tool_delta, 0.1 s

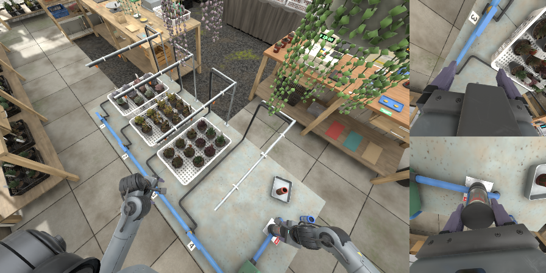R 393 872 -58, 0 100 0, 37 0 93, 59. L -236 752 117, 11 99 5, 35 -9 93, 94. Base. Camera 1002, 0 87 49, 100 0 0

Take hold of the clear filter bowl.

R500500500500500542490
